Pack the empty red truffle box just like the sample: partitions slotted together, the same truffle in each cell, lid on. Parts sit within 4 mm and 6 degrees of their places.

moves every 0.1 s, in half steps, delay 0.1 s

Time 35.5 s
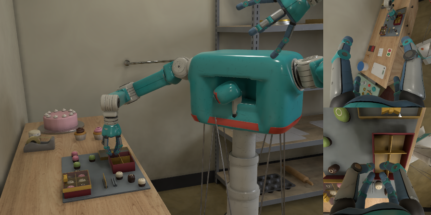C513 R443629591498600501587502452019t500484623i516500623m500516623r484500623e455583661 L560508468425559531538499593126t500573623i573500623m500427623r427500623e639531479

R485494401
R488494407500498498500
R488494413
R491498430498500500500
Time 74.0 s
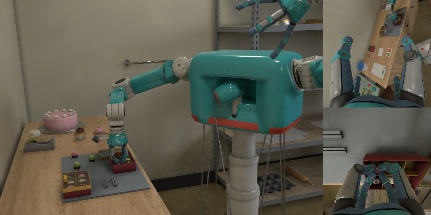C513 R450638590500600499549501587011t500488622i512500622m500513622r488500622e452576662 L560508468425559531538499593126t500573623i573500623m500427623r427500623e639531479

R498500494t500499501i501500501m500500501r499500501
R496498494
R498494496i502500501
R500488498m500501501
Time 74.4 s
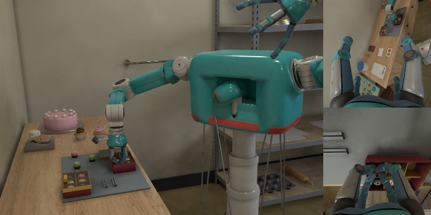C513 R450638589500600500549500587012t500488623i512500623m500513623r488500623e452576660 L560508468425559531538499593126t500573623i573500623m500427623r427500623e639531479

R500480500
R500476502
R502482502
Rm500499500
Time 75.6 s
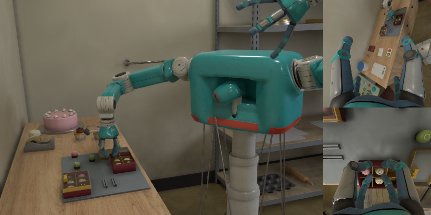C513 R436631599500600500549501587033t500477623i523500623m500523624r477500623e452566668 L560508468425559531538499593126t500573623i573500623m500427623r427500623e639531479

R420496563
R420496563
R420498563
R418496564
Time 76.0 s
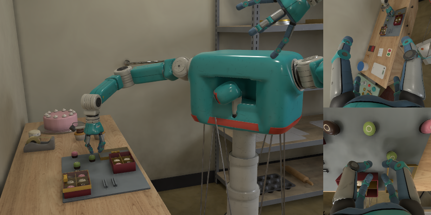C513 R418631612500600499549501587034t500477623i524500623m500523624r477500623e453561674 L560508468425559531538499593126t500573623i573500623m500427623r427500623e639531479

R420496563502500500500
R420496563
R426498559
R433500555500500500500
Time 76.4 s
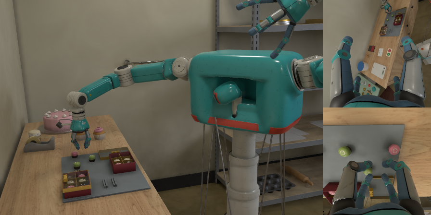C513 R400631626500600500549500587034t500477623i524500623m500523624r477500623e453561673 L560508468425559531538499593126t500573623i573500623m500427623r427500623e639531479

R453502539
R472506524
R487504511
hold
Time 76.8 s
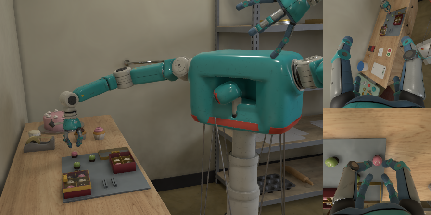C513 R392632632500600500549500587034t500477623i524500623m500523624r477500623e452563670 L560508468425559531538499593126t500573623i573500623m500427623r427500623e639531479

hold
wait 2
R500510502
R502522500
R504536500
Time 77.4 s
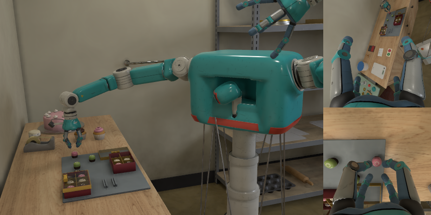C513 R392634632500600500549500587034t500477623i524500623m500523624r477500623e452564670 L560508468425559531538499593126t500573623i573500623m500427623r427500623e639531479

R502542500t500505500i496500500m500495500r504500500
R500538500t500506500i495500500m500494500r505500500
R500524500t500506500i495500500m500494500r505500500
R502510500t500506500i495500500m500493500r505500500
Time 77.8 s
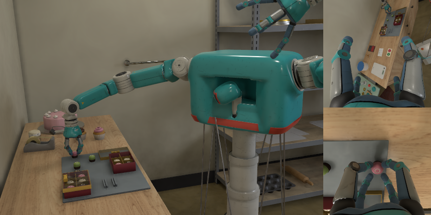C513 R392642632500600500549500587026t500481624i521500623m500520624r480500623e452569667 L560508468425559531538499593126t500573623i573500623m500427623r427500623e639531479

R502502502t500501499i499500500m500498499r503500500
Rt500505497i494500497m500492496r506500497
hold
Rt500505498
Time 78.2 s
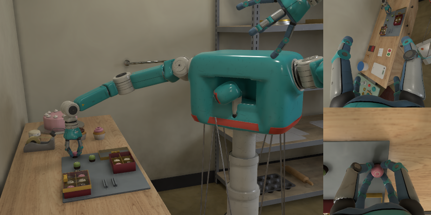C513 R393643632500600500549500587024t500482623i520500623m500519624r481500623e452569667 L560508468425559531538499593126t500573623i573500623m500427623r427500623e639531479

Ri495500498r505500498
R500496502
R500480502
R504462500
R522444495
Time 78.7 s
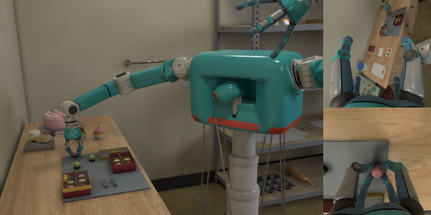C513 R393641632500600500550500587023t500482623i519500623m500519623r481500623e452567669 L560508468425559531538499593126t500573623i573500623m500427623r427500623e639531479

R541438489
R567454482e513460545
R590480474e515470541
R598494471
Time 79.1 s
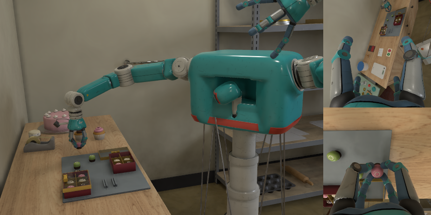C513 R404631628500600500549500587023t500482623i519500623m500519623r481500623e455558678 L560508468425559531538499593126t500573623i573500623m500427623r427500623e639530479

R598496469
R600498469
R600498469
R598496469
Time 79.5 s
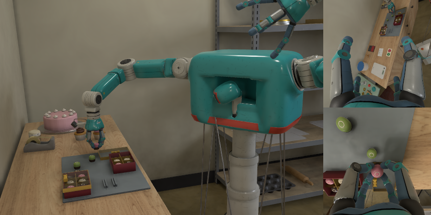C513 R426631622500600500549500587023t500482623i519500623m500519623r481500623e457553683 L560508468425559531538499593126t500573623i573500623m500427623r427500623e639530479

R598496469
R594498472
R586502474
R561506482
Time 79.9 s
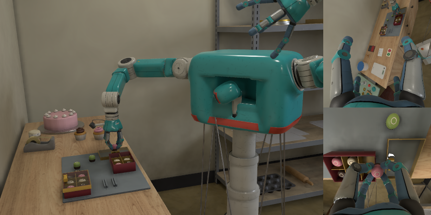C513 R447631615500600500549500587023t500482623i519500623m500519623r481500623e457555682 L560508468425559531538499593126t500573623i573500623m500427623r427500623e639530479

R535508490
R518506495
hold
hold
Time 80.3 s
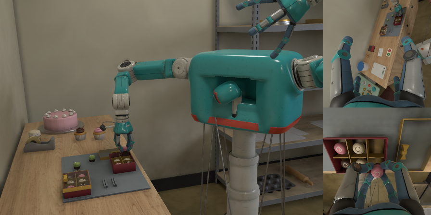C513 R454633613500600500549500587023t500482623i519500623m500519623r481500623e456558682 L560508468425559531538499593126t500573623i573500623m500427623r427500623e639530479

hold
hold
R500510500
R502520500
R502520500
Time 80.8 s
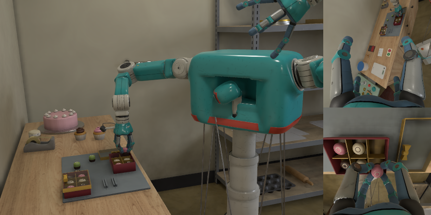C513 R454635613500600500549500587023t500482623i519500623m500519623r481500623e457560681 L560508468425559531538499593126t500573623i573500623m500427623r427500623e639530479

R500514502t500503499i496500499m500495499r504500499
R502508502t500501500i499500500m500498500r501500500
Rt500499500i501500500m500501500r499500500
Rt500498500i502500500m500502500r498500500
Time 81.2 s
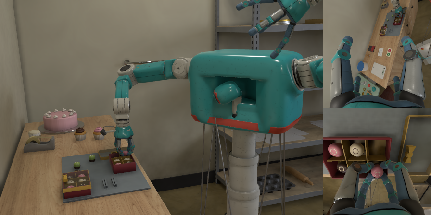C513 R455637613500600500549500587025t500481624i520500623m500519624r481500623e457562681 L560508468425559531538499593126t500573623i573500623m500427623r427500623e639530479

Rt500497499i503500499m500504499r497500499
Ri503500500r497500500
Rt500498500
hold
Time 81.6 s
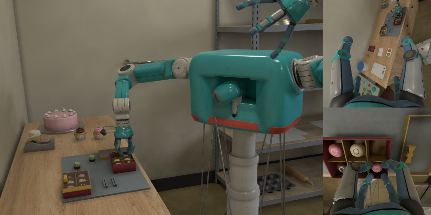C513 R455637613500600500549500587030t500478623i522500623m500522623r479500623e457562681 L560508468425559531538499593126t500573623i573500623m500427623r427500623e639530479

Rr498500500
Ri502500500m500502501
Rr498500500
Rm500502501
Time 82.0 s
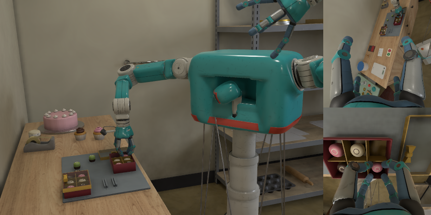C513 R455637613500600500549500587031t500478623i523500623m500523623r478500623e457561681 L560508468425559531538499593126t500573623i573500623m500427623r427500623e639530479

Ri502500500
Rr498500501
hold
Rm500502501
Ri501500501
R500496502
R498484500
R494470494t500505500i497500501m500495500r503500501
R470468476i489500500m500493499r511500500
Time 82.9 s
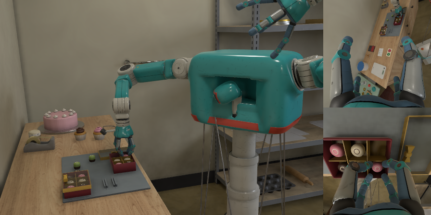C513 R454635612500600500549500587033t500478623i524500623m500524624r476500623e456560681 L560508468425559531538499593126t500573623i573500623m500427623r427500623e639530479

R445478458t500506500m500492499r509500500
R430488445t500506500i493500499m500493499r507500499
R424494439t500502500m500498499
R420496435500500502500t500504498i494500497m500494497r507500497
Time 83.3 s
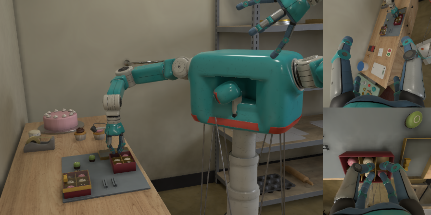C513 R442631603501600500549500587017t500485623i515500623m500516623r485500624e453566671 L560508468425559531538499593126t500573623i573500623m500427623r427500623e639530479

R420496435t500502500i498500500m500497500r502500500
R422496437t500504499i496500499m500496499r504500498
R420494437t500503499i498500499m500497499r503500499
R424496443t500499501i501500501m500500501r499500501
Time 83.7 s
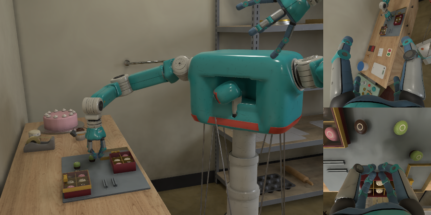C513 R423631588500600500549500587010t500488623i512500622m500512622r488500622e449571652 L560508468425559531538499593126t500573623i573500623m500427623r427500623e639530479

R432498448t500498501
R451502463
R468504478
R485502493
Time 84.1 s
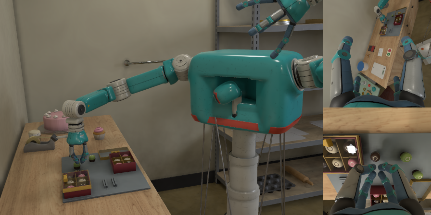C513 R410632578500600500550500587012t500487623i513500623m500513623r487500623e449572638 L560508468425559531538499593126t500573623i573500623m500427623r427500623e639530479

hold
R502498502
hold
hold
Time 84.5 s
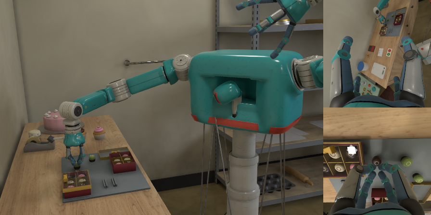C513 R409632577500600500550500587012t500487623i513500623m500513623r487500623e449572637 L560508468425559531538499593126t500573623i573500623m500427623r427500623e639530479

R500506502
R500516500
R500526500
R500528500
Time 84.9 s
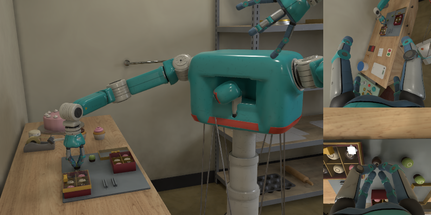C513 R409635577500600500550500587012t500487623i513500623m500513623r487500623e449574636 L560508468425559531538499593126t500573623i573500623m500427623r427500623e639530479

R500524500
R502516502
R504506506
R505498508t500496500i504500500m500504500r496500500
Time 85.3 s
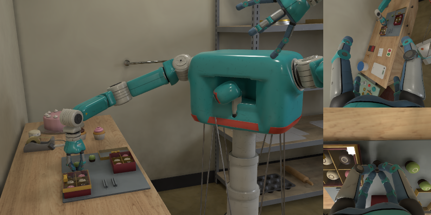C513 R409640577500600500550500587012t500487623i513500623m500513623r487500623e450576636 L560508468425559531538499593126t500573623i573500623m500427623r427500623e639530479

R503496508t500488500i512500500m500511500r488500500
Rt500489500i511500500r489500500
R500494502t500493500i508500500r492500500
hold
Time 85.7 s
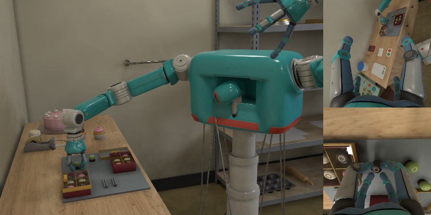C513 R409640578500600500550500587031t500477623i522500623m500521623r478500623e450576637 L560508468425559531538499593126t500573623i573500623m500427623r427500623e639530479

hold
hold
R502506500
R502514498t500505500i496500500m500495500r505500500
R502516500t500506500i495500500
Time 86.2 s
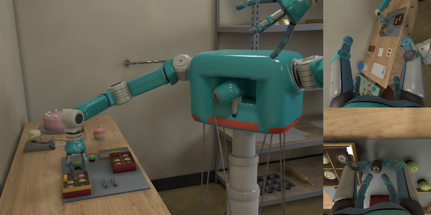C513 R409641578500600500550500587034t500476623i524500623m500524623r476500623e450576636 L560508468425559531538499593126t500573623i573500623m500427623r427500623e639530479

R502512500t500506500i495500500m500494500r506500500
R502506502t500506500i495500500m500494500r506500500
Rt500502499i498500499m500497499r502500499
R500500502t500504498i494500497m500493497r506500497
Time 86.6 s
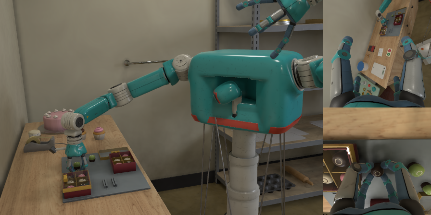C513 R410643578500600500550500587025t500482624i520500624m500520624r481500624e451577636 L560508468425559531538499593126t500573623i573500623m500427623r427500623e639530479

hold
Ri495500498m500494497
Rr505500498
R500496502
R500484502
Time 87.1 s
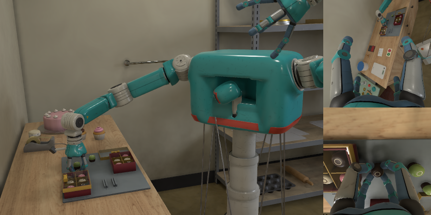C513 R409643578500600500550500587024t500482623i519500623m500519623r481500623e451577636 L560508468425559531538499593126t500573623i573500623m500427623r427500623e639530479

R502466504
R513444511
R526436522
R545454543
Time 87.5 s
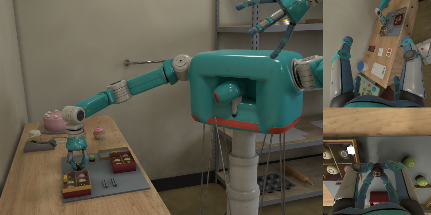C513 R412633580499600500550500587024t500482623i519500623m500519623r481500623e449573642 L560508468425559531538499593126t500573623i573500623m500427623r427500623e639530479

R562476560e504492586
R571492565500502498500e510492590
R573496567
R571496565
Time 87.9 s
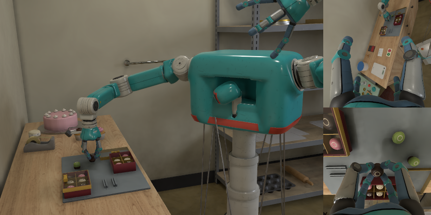C513 R427631594500600500550500586024t500482623i519500623m500519623r481500623e450569662 L560508468425559531538499593126t500573623i573500623m500427623r427500623e639531479

R568498564
R564500560
R558502554
R543504539
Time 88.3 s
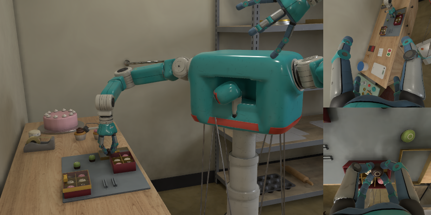C513 R441631607500600500550500587024t500482623i519500623m500519623r481500623e454562676 L560508468425559531538499593126t500573623i573500623m500427623r427500623e639531479

R526508524
R511506511
R502500504
hold
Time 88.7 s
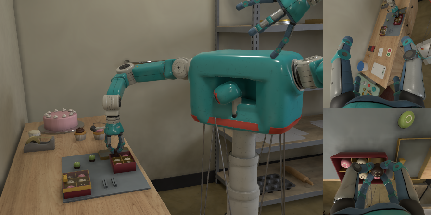C513 R444632610500600500550500587024t500482623i519500623m500519623r481500623e455560679 L560508468425559531538499593126t500573623i573500623m500427623r427500623e639531479

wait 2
R502510500
R502520502
R502520502
R502514502t500503499i496500499m500496499r503500499
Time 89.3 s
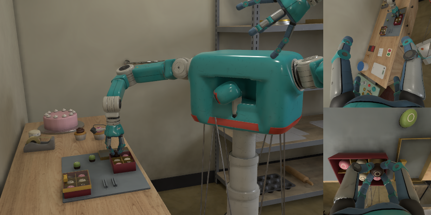C513 R444636610500600500550500587024t500482623i519500623m500519623r481500623e455562679 L560508468425559531538499593126t500573623i573500623m500427623r427500623e639531479

R500508500t500501500i499500500m500499500r501500500
Rt500499500i501500500m500501500r499500500
Rt500498500i502500500m500502500r498500500
R502498502t500497500i503500500m500504500r496500500
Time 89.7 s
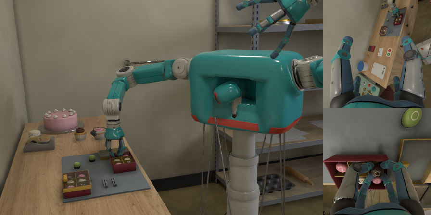C513 R444637610500600500550500587026t500481624i520500623m500520623r481500623e455563678 L560508468425559531538499593126t500573623i573500623m500427623r427500623e639531479

Rt500497500i503500500
hold
Rm500503500r497500500
Ri503500500
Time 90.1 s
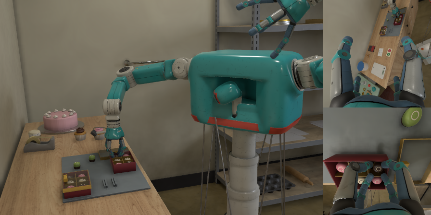C513 R445637610500600500550500587031t500478624i522500623m500522623r478500623e455563678 L560508468425559531538499593126t500573623i573500623m500427623r427500623e639531479

Rr497500500
hold
hold
Rm500502501r498500501
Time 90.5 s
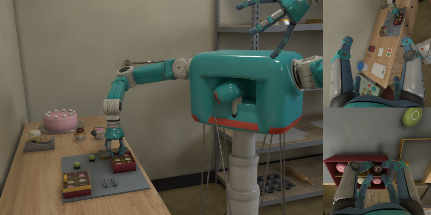C513 R445637610500600500550500587032t500478624i523500623m500523623r477500622e455563678 L560508468425559531538499593126t500573623i573500623m500427623r427500623e639531479

hold
Ri503500500
Ri503500501
Rr498500501
hold
Rm500502501
Rt500506499i498500501m500497500r502500501
R500498502i490500500m500490500r510500500
R498498504t500506499i490500500m500495499r508500500
Rt500505500i495500500m500494500
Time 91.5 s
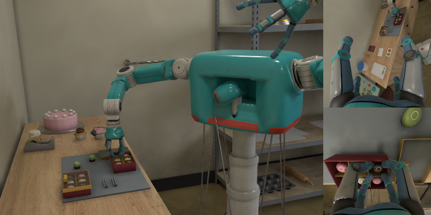C513 R445637610500600500550500587023t500482623i519500623m500519624r481500624e456563679 L560508468425559531538499593126t500573623i573500623m500427623r427500623e639531479

R500498504t500503500i497500499
R502500504t500503499i495500498m500494498r506500498
Rt500502500i497500500m500497500r502500500
R502502502t500502499i496500499m500496498r504500498
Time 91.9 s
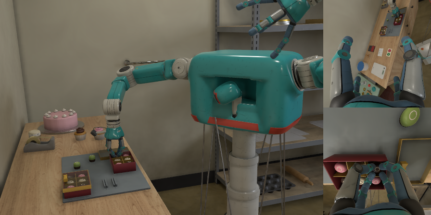C513 R444638611500600500550500587014t500486622i514500622m500514623r487500623e456563679 L560508468425559531538499593126t500573623i573500623m500427623r427500623e639531479

R502504502t500500501i500500501m500500501r500500501
R500504498t500502499i497500498m500496498r504500498
R498500494t500499501i501500501m500501501r498500501
R498494496t500500501m500501501r499500501
